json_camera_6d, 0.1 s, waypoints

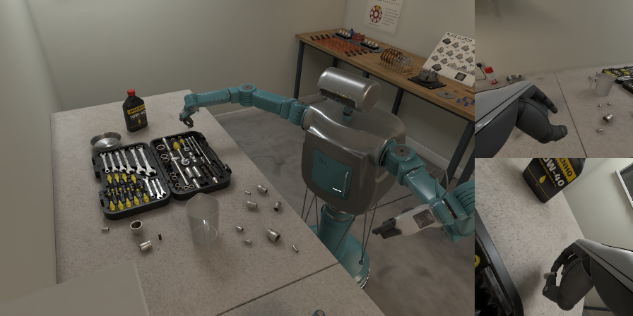R -265 -175 1857, 19 70 69, -64 -44 63, 1, tips 18 34 106, 19 56 108, 7 44 67. L 383 184 899, -36 36 86, 82 -33 48, 17, tips 15 -24 124, 15 -70 126, 7 -43 74. Base. Camera 1807, 1 -82 -57
{"right": {"position": [-0.265, -0.175, 1.857], "rotation": [-0.742, 0.562, -0.365, -0.642, -0.440, 0.628], "gripper": 0.001, "thumb": [0.018, 0.034, 0.106], "index": [0.019, 0.056, 0.108], "middle": [0.007, 0.044, 0.067]}, "left": {"position": [0.383, 0.184, 0.899], "rotation": [-0.454, -0.874, 0.173, 0.816, -0.330, 0.475], "gripper": 0.017, "thumb": [0.015, -0.024, 0.124], "index": [0.015, -0.070, 0.126], "middle": [0.007, -0.043, 0.074]}, "base": [0.000, 0.000, 0.000]}

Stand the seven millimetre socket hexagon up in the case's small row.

{"right": {"position": [-0.264, -0.199, 1.840], "rotation": [-0.742, 0.563, -0.365, -0.642, -0.439, 0.628], "gripper": 0.000, "thumb": [0.018, 0.035, 0.106], "index": [0.020, 0.054, 0.107], "middle": [0.007, 0.044, 0.068]}, "left": {"position": [0.383, 0.185, 0.899], "rotation": [-0.455, -0.873, 0.177, 0.817, -0.330, 0.473], "gripper": 0.016, "thumb": [0.015, -0.025, 0.124], "index": [0.015, -0.069, 0.126], "middle": [0.007, -0.043, 0.074]}, "base": [0.000, -0.001, 0.000]}
